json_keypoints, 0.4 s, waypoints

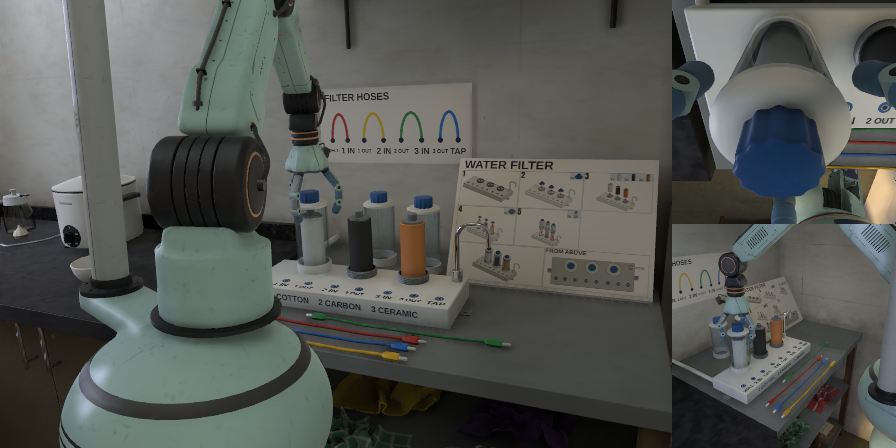R 444 337 189, 1 0 -100, -17 -99 0, 95, tips 0 -56 146, 48 27 146, -48 28 147. Base. Camera -372 -605 495, 66 70 -27, 71 -70 -6
{"arm": {"points": [443.8, 336.2, 308.9, 454.3, 393.5, 189.2, 434.5, 279.9, 188.6], "thumb": [0.0, -56.0, 146.2], "index": [48.0, 27.4, 146.4], "middle": [-48.3, 28.0, 146.9]}, "base": [0.0, 0.0, 0.000]}

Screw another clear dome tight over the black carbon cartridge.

{"arm": {"points": [444.3, 336.9, 337.5, 454.8, 393.9, 217.8, 435.1, 280.9, 217.3], "thumb": [0.0, -55.2, 147.0], "index": [47.8, 27.5, 146.2], "middle": [-48.2, 27.8, 147.0]}, "base": [0.0, -0.1, 0.000]}
